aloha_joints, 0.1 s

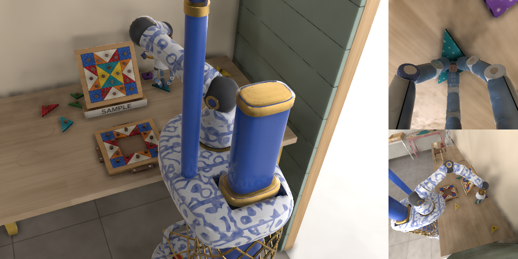R joints -33 71 -55 84 65 61 33, 591 2 25, -1 2 -100, 32 -95 -2, 11, tips 0 -14 147, 12 7 147, -11 6 147. Torso joints 577. Base. Camera -840 502 1107, 68 -31 -67, -39 -92 4
[-0.574, 1.245, -0.967, 1.474, 1.132, 1.063, 0.569, 0.08, 0.000, -0.014, 0.147, 0.012, 0.007, 0.147, -0.011, 0.006, 0.147, 0.577, 0.000, 0.000, 0.000]

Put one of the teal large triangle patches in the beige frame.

[-0.576, 1.237, -0.971, 1.477, 1.127, 1.067, 0.569, 0.00, 0.000, -0.011, 0.145, 0.006, 0.004, 0.144, -0.005, 0.002, 0.143, 0.577, 0.000, 0.000, 0.000]
